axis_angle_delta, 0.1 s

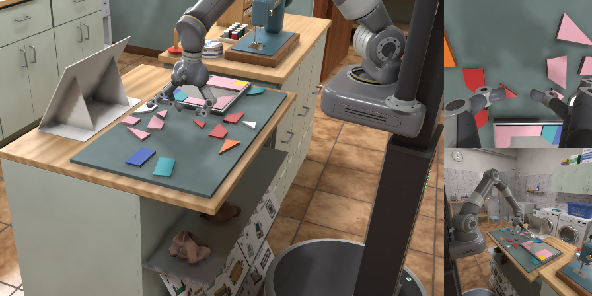R 559 216 69, 4 0 -100, 99 12 4, 43, tips 0 -34 158, 30 121 160, 0 32 160, -30 124 157. Base. Camera -215 1496 756, 40 -78 -48, -88 -48 5

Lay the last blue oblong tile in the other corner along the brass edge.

position: 0.2 5.2 0.0; rotation: 0.76 -0.44 0.47 0.3; gripper: 4.3; thumb: 0.0 0.0 0.0; index: 0.0 0.4 -0.4; middle: 0.0 0.0 0.0; ring: 0.0 0.0 0.0
base: 0.0 0.0 0.0
